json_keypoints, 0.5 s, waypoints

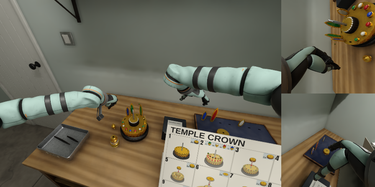R 612 -89 233, 38 0 -93, 1 -100 0, 81, tips 13 -10 103, 18 89 104, 3 90 105. L 562 323 163, 31 45 -84, -82 57 0, 0, tips 13 -32 104, 20 -46 105, 5 -44 106. Base. Head 15 31. Camera 131 25 597, 78 22 -59, 26 -97 -2
{"right": {"points": [566.9, -89.3, 343.8, 611.6, -38.7, 232.5, 612.5, -139.3, 232.6], "thumb": [12.7, -10.4, 103.3], "index": [17.8, 89.0, 104.3], "middle": [3.4, 89.6, 105.3]}, "left": {"points": [524.3, 269.4, 263.3, 553.4, 328.8, 162.7, 569.8, 317.4, 162.7], "thumb": [12.8, -32.3, 104.4], "index": [19.7, -45.5, 104.9], "middle": [5.2, -44.0, 105.7]}, "base": [0.0, 0.0, 0.000], "head": [0.261, 0.539]}

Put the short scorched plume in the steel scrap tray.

{"right": {"points": [568.0, -92.3, 343.2, 612.5, -41.4, 232.1, 613.5, -142.0, 231.9], "thumb": [12.6, -10.3, 103.3]}, "left": {"points": [525.4, 266.4, 263.2, 554.4, 326.1, 162.8, 570.8, 314.7, 162.7], "thumb": [13.7, -40.9, 101.3], "index": [19.2, -42.4, 103.9], "middle": [4.5, -39.3, 103.3]}, "base": [-5.9, 8.7, 0.040]}
